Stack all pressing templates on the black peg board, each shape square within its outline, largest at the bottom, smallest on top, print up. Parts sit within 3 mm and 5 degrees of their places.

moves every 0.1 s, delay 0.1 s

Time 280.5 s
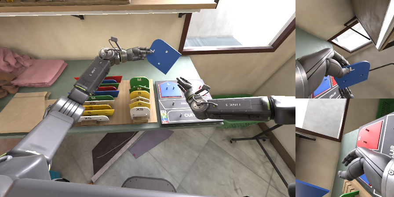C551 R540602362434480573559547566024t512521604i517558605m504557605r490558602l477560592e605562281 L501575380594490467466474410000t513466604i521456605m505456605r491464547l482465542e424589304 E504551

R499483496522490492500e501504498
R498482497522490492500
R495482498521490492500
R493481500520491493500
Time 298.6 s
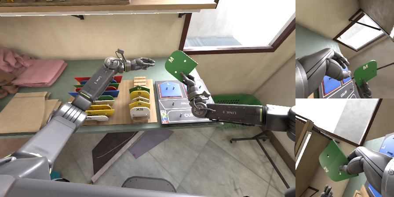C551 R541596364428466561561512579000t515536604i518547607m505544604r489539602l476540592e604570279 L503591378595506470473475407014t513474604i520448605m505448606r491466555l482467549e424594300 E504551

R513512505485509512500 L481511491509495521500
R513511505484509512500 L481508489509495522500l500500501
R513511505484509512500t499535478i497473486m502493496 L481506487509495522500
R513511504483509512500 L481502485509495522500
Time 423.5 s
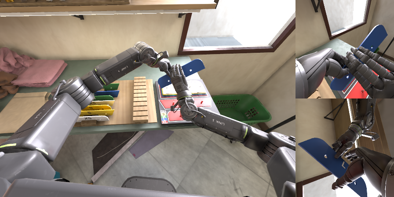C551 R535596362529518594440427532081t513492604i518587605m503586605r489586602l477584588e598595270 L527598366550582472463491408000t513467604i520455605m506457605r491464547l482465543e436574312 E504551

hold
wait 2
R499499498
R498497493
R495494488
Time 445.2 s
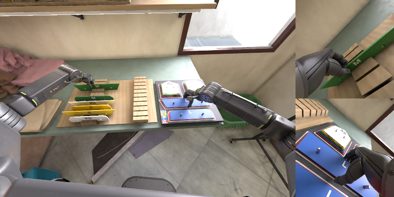C551 R556638352491599495493504600058t513504605i517575605m504575605r490575602l477572591e606583270 L408632383500600500504500400001t512468605i520453605m506454606r492466555l482467550e389576288 E504551

Rt500495500i500503500l500508498 Lt501486495i499503498m500507497r500500498l500500498
R501498499i500502500 L500498499t502480493i498506497m500509496
R501490499 L500491499t502481492i498508496m499510495r500500497
R500479499 L500482499l501500498
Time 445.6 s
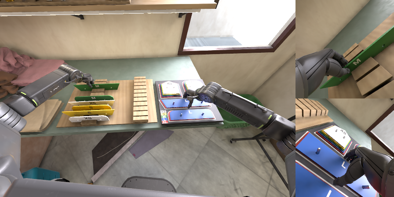C551 R556638352491599495493504600067t513499605i518579605m504579605r490579602l477580590e606583270 L408633383500600500504500400000t513466604i520454605m506454606r492466554l482467549e389576288 E504551

R499465499502500499500t499500500 L500470499r500500498
R497455498504499498500 L502459499r500500498l501500498
R494456499510497495500e506485501 L509452499500500499500r500500498l500500498
R490464498515495493500t500499500i500501500r500501500 L519448500500500498500
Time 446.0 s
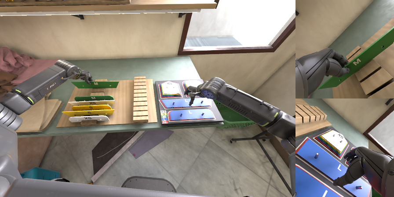C551 R556629352492600497493502600068t513499605i518579605m504580605r490580602l477580590e608580270 L408625383499600500504500400000t513465604i520454605m505454605r492466551l483467547e388573287 E504551

R488474499520494491500 L534455501499502494500t502483493r500500498l500500498
R486480499521494490500 L549464502499504489500
R486484499522493490500 L560473503498506485500
R486486498522493490500 L566479503498507483500r499499498l500499499
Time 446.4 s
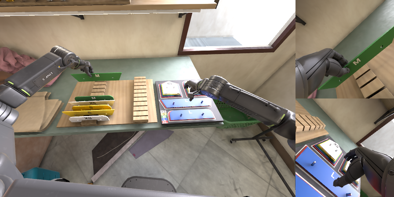C551 R552619353501599516487484598069t512498605i518580605m504580605r490580602l477580590e609578270 L417610383505600499502499400000t513465604i520454605m505454605r492466549l482467545e388569290 E504551

R486487498522493490500 L568483502498507483500
R485487498522494490500 L569485501498507483500
R484487498523494490500 L569487499498507484500
R483487497523494490500 L570489497497507484500
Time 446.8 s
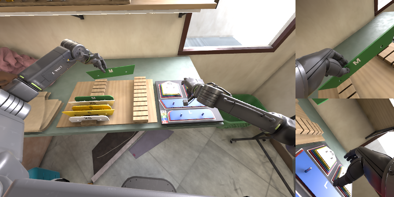C551 R548614354510591540476463590069t513498605i518580605m504580605r490581602l477580590e609581268 L439604384523597495494497400000t513465604i520454605m505454605r491465548l482466544e394570295 E504551

R482486497523495490500 L570490494496507485500t501483493r500499499l500499499
R481485496522495490500e492513501 L570491492496506486500
R479484495523495490500e490513502 L570493490496506487500
R477483495523495490500e489514503 L570494489496506488500
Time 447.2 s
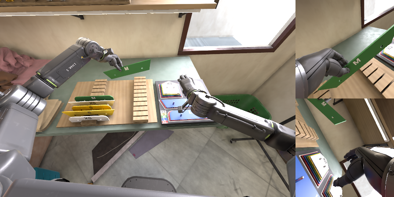C551 R542609354517576562465445576069t513498605i518580605m504580605r490581602l477580590e607586267 L463601382538592489486494401000t513465604i520454605m505454605r491465547l482465543e402572301 E504551

R475482494523496490500e487516504 L570495487496506488500
R474482494523497491500e485517505 L570495487496505489500
R473480494524497491500e483516507 L569495486496505489500
R472480494524497491500 L567496486496505490500
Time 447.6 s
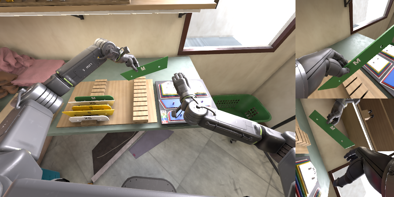C551 R535602353522555580455433558069t513498605i518580605m504580605r490581602l477580590e603591268 L486599378549585482478491403000t513465604i520454605m505454605r491465547l482465543e412574306 E504551

R472481497523497491500 L561496486496505491500
R474482501522497491500 L554497487496504493500
R480486508518498493500 L542497490497503494500
R486491513514498494500 L530498492498502496500
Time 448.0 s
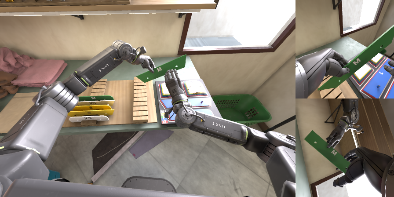C551 R525595353523527593445425536069t513498605i518580605m504580605r490581602l477580590e596596272 L509598373556578474472488405000t513465604i520454605m505454605r491465547l482465543e426576310 E504551

R492495511 L517499495499501497500
hold
L502499498
R500499500501500500500
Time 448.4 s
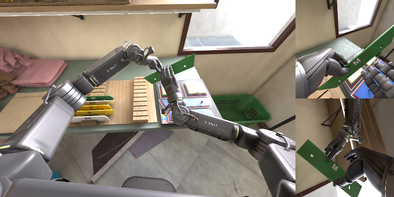C551 R522593357523518596441424528069t513498605i518580605m504580605r490581602l477580590e593597273 L515598372558576472470488405000t513465604i520454605m505454605r491465547l482465543e428577310 E504551

hold
hold
R500499499 Lm499511494r500499500
R499501501499500502500
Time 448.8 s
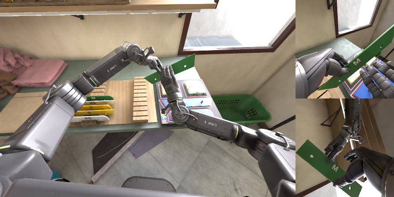C551 R522593357523517596441424528069t513498605i518580605m504580605r490581602l477580590e593597274 L515598372558576472470488405000t513465604i520454605m505454605r491465547l482465543e428577310 E504551

R498504506498500504500
R499507514497500506500
R501509523497499505500e491499509
R502509526498499504500e491497510
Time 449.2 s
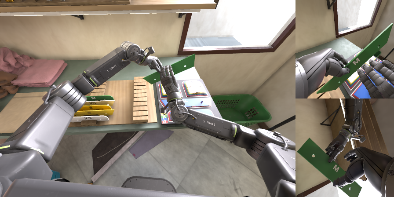C551 R522594359522519596444422529069t513498605i518580605m504580605r490581602l477580590e592597274 L515598372558576472470488405000t512466604i520453605m503456605r492464547l482465543e428577310 E504551

R503507525e492496510
R504505518
R504501510
hold
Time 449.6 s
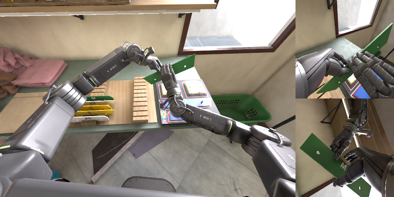C551 R523597368521522595447421530069t513498605i518580605m504580605r490581602l477580590e590597277 L515598372558576472470488405000t512466605i520453605m503456605r492464547l482465543e428577310 E504551

hold
Lt500483493i498510496m502509495
hold
Rt500505500i500495500m500494500r500495500l500495502
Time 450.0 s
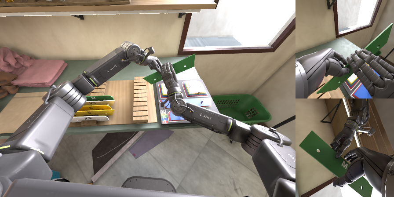C551 R524597369521522595447421530069t513498605i518580605m504580605r490581602l477580590e590596277 L515598372558576472470488405000t512466605i520453605m504455605r492464547l482465543e428577310 E504551

Rt500511500i500490500m500489500r500490500
Rt500509500i500493500m500493500r500493500
Rt500505500i500498500m500499500r500494500l500496501
Rt500508500i500498500m500500499r500497500l500495500 Li498507497
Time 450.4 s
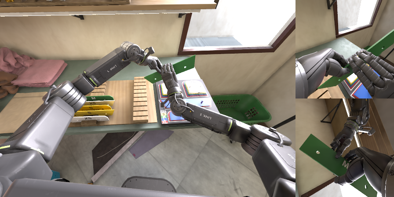C551 R524597369521522595447421530054t513506605i518573606m504572605r490573602l477576591e590596277 L515598372558576472470488405000t512466605i520455605m507455605r492464547l482465543e428577310 E504551

Rt501512500i500495500m500498500
hold
Rt501513499i500493500m500495500
Ri500493500r500498500l500498500
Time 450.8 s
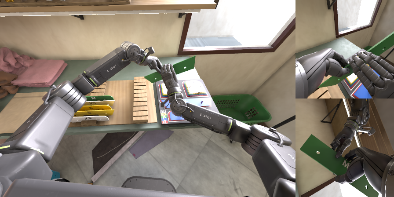C551 R524597369521522595446421530051t513508605i518572605m504571605r490571602l477571591e590596277 L515598372559576472470488405000t512466605i520455605m507455605r492464547l482465543e428577310 E504551

hold
Rt500513499i500493500l500497501 Lt502482493
Rm500498500
hold
Rr500498500l500499500
hold
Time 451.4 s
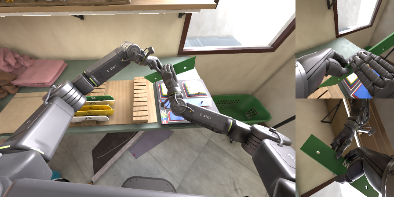C551 R524597369521522595446421530050t513508605i518571606m504569605r490570603l477571592e590596277 L515598372559576472470488405000t513467605i520455605m507455605r492464547l482465543e428577310 E504551

hold
Rt500507500i500497500m500499500r500499500l500499500
Rt501500500i500499500m500501500r500501500l500499500
Rt500499500i500501500l500500501
Rt500499500i500502500m500502500r500502500l500502500
Rt500499500i500503500m500503500r500503500l500503500
Rt500498500i500503500m500503500r500504500l500504500
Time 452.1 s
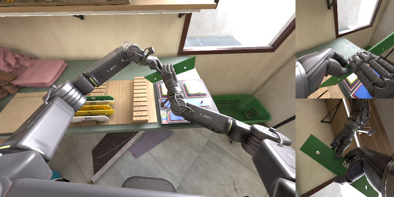C551 R524597369521522595447421530054t513506605i518573606m504571605r490571603l477572592e590596277 L515598372559576472470488405000t513467605i520455605m507455605r492464547l482465543e428577310 E504551

Rt500492500i500507500m500509500r500509500l500508498
Ri500505500
Rt500495500i500504500l500505498 Lt502482492i498506497m497510494
hold
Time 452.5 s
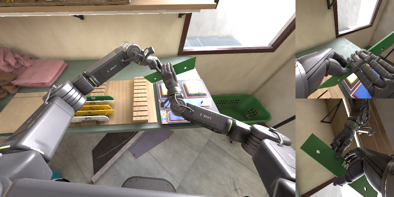C551 R524597368521522595447421530068t513498605i518579606m503579605r490580603l477579590e590596277 L515598372558576472470488405000t513467605i520455605m507455605r492464547l482465543e428577310 E504551

hold
hold
Lt501483493i499509497m499509496
hold
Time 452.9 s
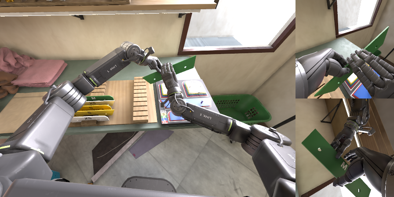C551 R524597368521522595447421530070t513498605i518580606m503580605r490580603l477579590e590596277 L515598372558576472470488405000t514466604i519453605m505456604r492464547l482465543e428577310 E504551

hold
hold
R500499499501498502500
R501500499501497504500
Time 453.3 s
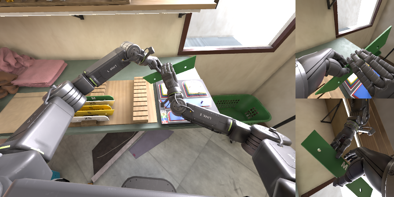C551 R524597368521522595447421530070t513498605i518580606m503580605r490580603l477580590e590596277 L515598372558576472470488405000t513466605i520454605m505456605r492464547l482465543e428577310 E504551

R502501500501495506500
R502501500501494506500
R502501500502494506500
R502501500502495506500
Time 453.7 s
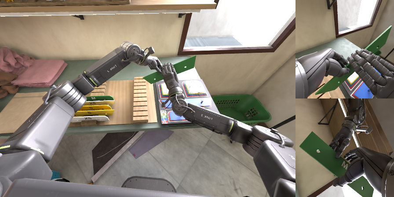C551 R524598369513522597450417525070t513498605i518580606m503580605r490580603l477580590e591596276 L515598372558576472470488405000t513466605i520454605m505456605r492464547l482465543e428577310 E504551

R501500499501496504500
hold
R500499499
hold
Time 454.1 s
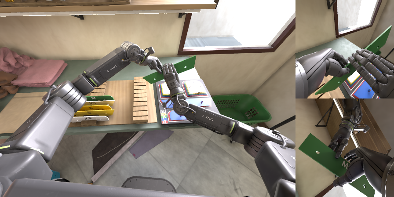C551 R524598369509521597453415523070t513498605i518580606m503580605r490580603l477580590e591597276 L515598372558576472470488405000t513466605i520454605m505456605r492464547l482465543e428577310 E504551

hold
Rt500501500i500499500m500497500r500499500l500497501
Rt500507500i500493500m500492500r500493500l500495502
Rt500510500i500489500m500489500r500489500l499495502 Lt500482493i498508497m499508496
Rt500509500m500495500l499495500
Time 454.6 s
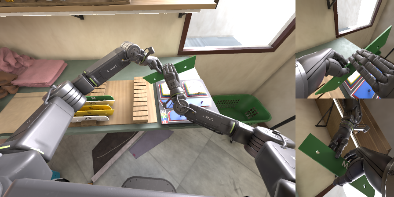C551 R524598369509521597452415523058t513504605i518574606m504574605r490575603l477575592e592596276 L515598372558576472470488405000t513466605i520454605m505456605r492464547l482465543e428577310 E504551

Rt500502500i500497500m500495500r500496499
Ri500501500m500499500r500496500l500496500
Rt500505500i500498500m500498500r500499500l500498500
Rt500512499i500495499m500498499
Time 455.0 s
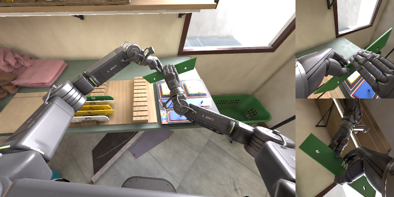C551 R524598369509521597452415523054t513505605i518572606m503571606r490570602l477570592e591596276 L515598372558576472470488405000t513466605i520454605m505456605r492464547l482465543e428577310 E504551

Rt500514499i500494499m500497499r500499500
Ri500493500m500495499l500499500
Rt500514499i500492500m500494500l500497500
hold
hold
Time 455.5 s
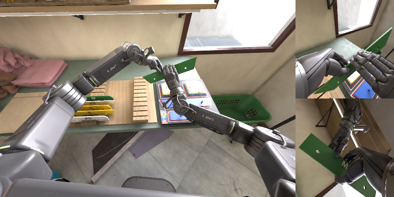C551 R524598369509521597452415523052t513507605i518571605m503571605r490571603l477567592e591596276 L515598372558576472470488405000t513466605i520454605m505456605r492464547l482465543e428577310 E504551

hold
R501500498 L501500498t500491497i499504498m500504498
R501501498 L501501498t501500500i500501500m500501500
Lt500501500i500499500m500499500
L501500498t500501500i500498500m500498500
R500499499 Lt500501500i500497500m500497500
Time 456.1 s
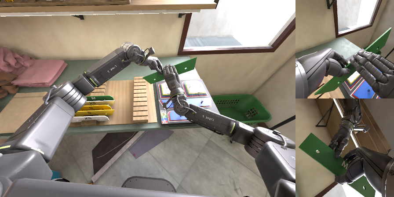C551 R525598369509521597452415523052t513506605i518571605m503570606r490571603l477566592e592597275 L515598372559576472470488405002t513469605i520453605m505455605r492464547l482465543e429577310 E504551

R500499499 L499498499t500502500i500497500m500497500
L493491501t500506499i500494500m500494500r500501503l500501503
L484482504i500497500
L471476505t499504499r500502506l501502505
L459477505r500500504l500501503
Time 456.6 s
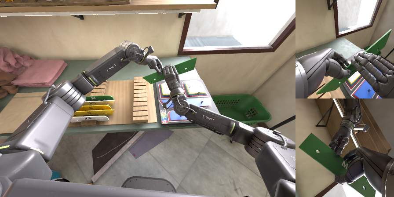C551 R525598369509521597452415523052t513506605i518571605m503570606r490571603l477566592e592597275 L514596372559576472470488405012t513473605i520447605m505449605r492465549l482466545e427576310 E504551

R501500498498501501500 L447490502501499501500r500500503l500500502
R503502497495501502500 L440505498r500500502l500500501
R507504495491502503500 L436518494501499502500l500500501
R509506494487502504500 L435525491501498502500
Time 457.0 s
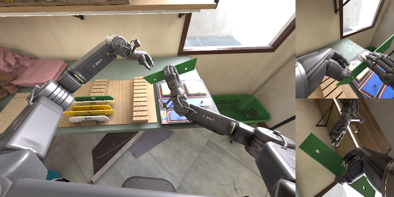C551 R525599369509523597453415525052t513506605i518571605m503570606r490571603l477566592e592597275 L498592374558577473471489405014t512474604i520447605m505448605r492465553l482466548e417574308 E504551

R512508494484503505500 L434527490501498503500r500500501l500500501e460514472
R514509494481504506500 L434527489501497503500r500500501
R516509493480504506500e513488498 L434524488502497505500l501500501
R517510493479504506500e514485499 L434521487502496506500
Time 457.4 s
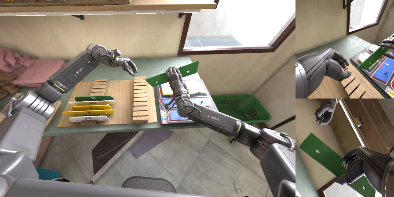C551 R529602367510539591459418540052t513506605i518571605m503570606r490570603l477566592e595595273 L477600372557578476474489404014t512474604i520447605m505448605r492466554l481467549e403578299 E504551

R517510492479504506500 L433517486503495508500r500501501
R517510492478504506500 L432514485503494509500
R517509491478504507500 L432510484503493511500
R518508492477504507500 L432506483504493513500
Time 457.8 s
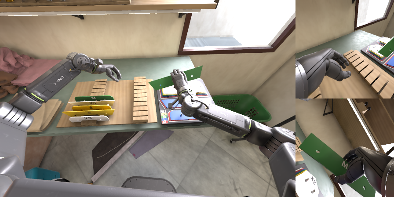C551 R534606364511561579467427560052t513506605i518571605m503570606r490570603l477566592e600591272 L455607368552583482480491402014t512474604i520447605m505448605r492466555l482467550e390578288 E504551

R519508492477504507500 L433504482504492515500
R519508492477504507500 L433502482505491516500
R519507491477504507500 L434504482505490516500
R520507491477504507500e511479500 L436508482505490516500
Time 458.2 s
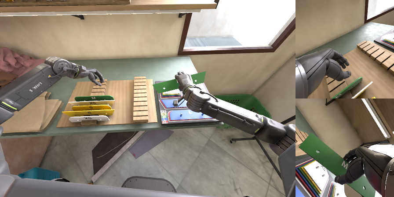C551 R540610362508579560476443578052t513506605i518571605m503570606r490570603l477566592e604585272 L432609364540591490490494401014t512474604i520447605m505448605r492467556l482467550e380572276 E504551

R520506491477504507500e511478500 L443517484504491514500
R520506491477504508500e510479500 L453525486503493512500
R520507491478504507500 L469528491502496509500
R520510491478504507500 L483526494
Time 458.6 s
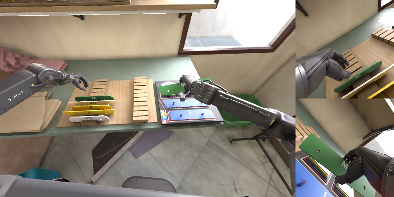C551 R546613358503593538484463592052t513506605i518571605m503570606r490570603l477566592e608579272 L412615359525597499502499400014t512474604i520447605m505448605r492467556l482467550e373567266 E504551

R520514491478504507500 L494517497501499503500
R519519492479503507500
R517526493482503506500 L500502499
R514532494486503505500
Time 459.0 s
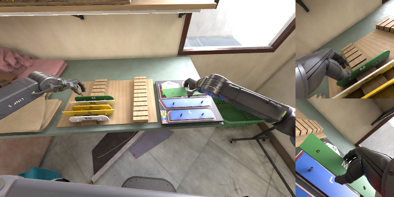C551 R552618355496599514490486599052t513506605i518571605m503570606r489570603l477566592e610575271 L407621358521598501503500400014t512474604i520447605m505448605r492467556l482467550e373567264 E504551

R509531495491502503500
R505526497
R502516498
R500507498499500500500
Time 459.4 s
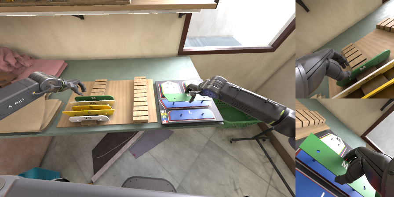C551 R556628353491600501493498600052t513506605i518571605m503570606r489570603l477566592e609577271 L407622358521598501504500400014t512474604i520447605m505448605r492467556l482467550e373567264 E504551

hold
R500500499
hold
hold
R501503499 L502507499
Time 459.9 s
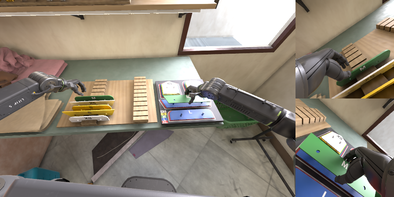C551 R556630353491600500493500600052t513506605i518571605m503570606r489570603l477566592e609578271 L407622358521598501504500400014t512474604i520447605m505448605r492467556l482467550e373567264 E504551

R501507499501499499500 L503514499500499500500
R501511499 L503522499
R501514499 L503525499t500498500i500503500m500502500
R501514499 L504524499t500496500i500505500m500505500
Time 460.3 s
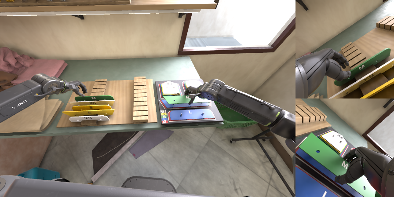C551 R556632353492600500492499600052t513506605i518571605m503570606r489570603l477566592e608579271 L408626358521598501504500400014t512474604i520447605m505448605r492467556l482467550e374569265 E504551

R501513499t499511500i499495500m500496499 L503521499500500500500i500505500
R501510499t500504500i500498500m500499500r500499500 L503513499t500496500i500506500m500505500
R501507499t500499500i500501500m500501500r500501500l500501500 Lt500497500i500506500m500505500
Rt500499500i500501500r500502500l500502500 Lt500497500i500506500m500505500
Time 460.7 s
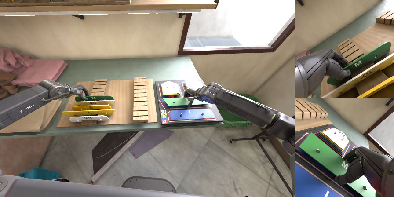C551 R556636353492600500492499600052t513506605i517571606m503571606r489570603l477566592e608580270 L409633358521598501504500400005t513471604i520453606m505452605r492467556l482467550e374572266 E504551

Rt500498500i500502500m500502500r500503500l500503500 Lm500505500
Rt500498500i500503500m500503500r500503500l500503500 Lt501494498i499503498m500502498r500500499
Rt500495500i500506500m500507500r500506500l500506500 Lt502487495i498506497m499504497r500500498l500500498
Rt500497500l500508499 Lt502482492i497508496m499506495r500500497
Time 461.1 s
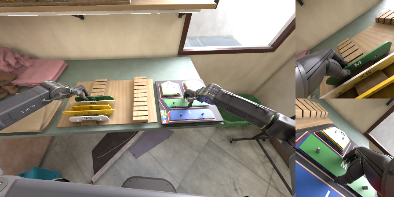C551 R556637353492600501492499600057t513504605i518573606m503573606r489573603l477569592e608581270 L409633358521598501504500400001t512470605i521456606m506456606r492467556l482467550e375572266 E504551

R500498499 L500498499t502483493
R500491499t499500500l500505499e501494502 L500492499i497510496m499508496r500500498l501500498
R500481499l500503499e503489502 L500483499r500500498
R499467499501500500500 L501472499r500500498l501500498
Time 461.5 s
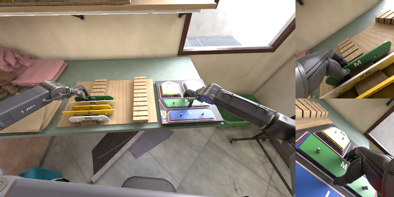C551 R556636353492600501492499600065t513501605i518578606m503579606r489578603l477578591e608579271 L409632358521598501504500400000t512468604i520456606m505456605r492467552l482467547e374571266 E504551

R498457498503499499500 L502463499r500500498l500500498
R492455498509498498500 L509456499
R485459498514496497500t500498500i500502500m500502500r500503500l499502499 L519453500499501499500m501507497r500500498l500500498
R481468498519494496500 L535459504497503496500
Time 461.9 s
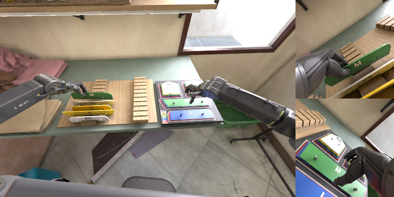C551 R555625353493600504491495599065t512501605i518578606m503579606r489578603l477579590e610576270 L409623358521598501505500400000t512468604i520456606m504456605r492467550l482467545e373568265 E504551

R479474498521493495500 L549469508496505492500
R478479499522493495500 L559479511494506489500t502484494m499507496r500499499l500499499
R477481499522493495500 L563486513494507487500
R476483497522493495500 L565489512494507487500
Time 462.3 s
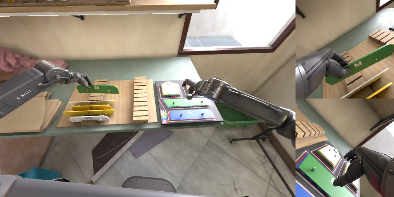C551 R548615354498596529482472594069t512499605i518580606m503580606r489581603l477578590e610577269 L426611361529596495499495400000t512468604i520456606m505456605r492466549l482466544e378571274 E504551

R476483496522493494500e495511501 L566490511494506486500
R475483495522493494500e493512502 L567490509494505486500r499499499l500499499
R474483495523494494500e491514503 L567490508495503486500
R473484495523494494500 L567489507495502486500
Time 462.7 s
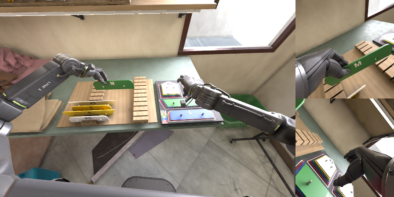C551 R540609354502586551472451583069t512499605i518580606m503580606r489581603l477578590e608581269 L448608364542589485491488401000t512468604i520456606m505456605r492466548l482465543e388577285 E504551

R472485494523494493500 L566489506496501486500
R471485493522495493500 L566488505496500486500r500499499
R470485492522495493500 L566488505496499487500
R469486491522495493500 L566489504496498487500
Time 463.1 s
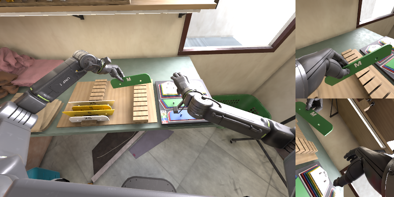C551 R530603353504570571463435566069t512499605i518580606m503580606r489581603l477578590e604587270 L470604366555581480488484402000t512468604i520456606m505456605r491465547l482465542e398581294 E504551

R469487491523495493500 L564489503497498487500
R469487492523496493500 L558490502497498488500
R469487493523496493500e480517507 L550491501498498490500
R469488496522496493500e480513509 L538492501498498492500
